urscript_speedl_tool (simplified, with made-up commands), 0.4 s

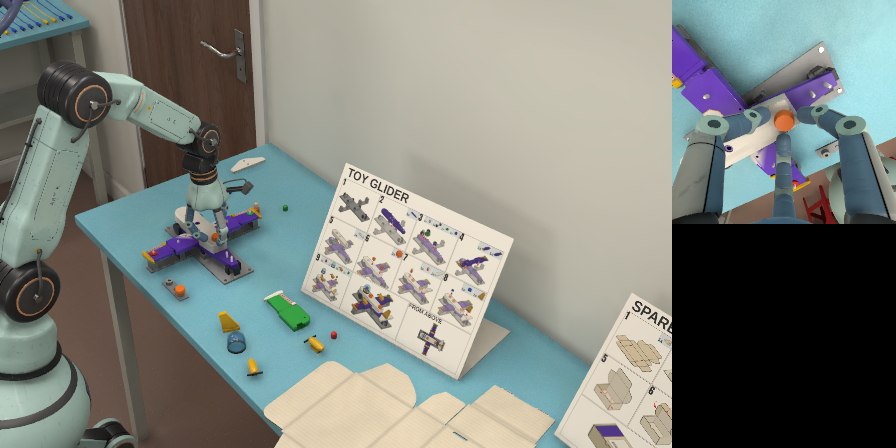R -271 1229 1703, 7 100 -2, -42 1 -91, 31, tips 0 -25 146, 21 12 147, -19 10 146. Base. Camera 1300, 0 57 82, 100 0 0

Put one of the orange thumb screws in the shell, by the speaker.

speedl(in_tool([0.006, -0.003, 0.000, -0.01, -0.04, -1.08]), a=5)
rq_move(194)
set_thumb([0.000, 0.000, -0.002])
set_index([0.000, 0.000, 0.000])
set_middle([-0.003, 0.000, 0.000])
set_base([0.000, 0.000, 0.000])
